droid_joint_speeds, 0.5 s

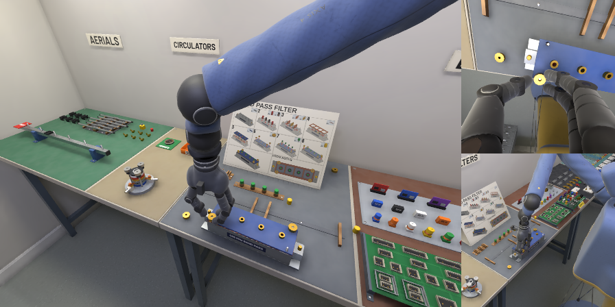R joints 125 -3 -109 118 -55 22 -60, 491 210 94, -1 0 -100, 3 -100 0, 21, tips 0 -23 176, 15 20 178, -15 21 178. Torso joints 595. Camera 139 27 577, 78 27 -57, 32 -95 0

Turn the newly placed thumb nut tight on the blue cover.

[0.16, -0.06, -0.14, 0.02, 0.23, 0.05, -1.83, 0.86, 0.000, 0.000, 0.000, 0.000, 0.000, 0.000, 0.000, 0.000, 0.000, -0.001]
